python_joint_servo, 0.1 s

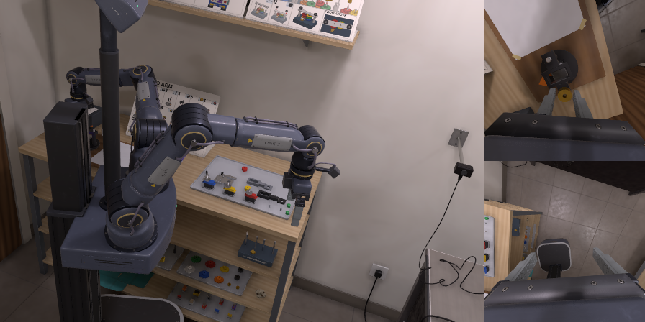R joints -16 31 -7 71 -16 83 13, 527 -188 359, 0 0 -100, 0 -100 0, 110. L joints 107 58 -65 63 70 79 148, -316 608 124, 0 0 -100, -75 -67 0, 34. Torso joints 582. Base. Camera 272 -1218 1136, 7 85 -52, 99 -1 13
right.servo_j([-0.282, 0.532, -0.125, 1.238, -0.284, 1.442, 0.219])
right.gripper.move(0.110)
left.servo_j([1.864, 1.014, -1.133, 1.101, 1.217, 1.381, 2.586])
left.gripper.move(0.034)
torso.move(0.582)
base.move(0.000, 0.000, 0.000)

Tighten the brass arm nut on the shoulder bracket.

left.servo_j([1.863, 1.014, -1.133, 1.102, 1.215, 1.381, 2.586])
left.gripper.move(0.014)
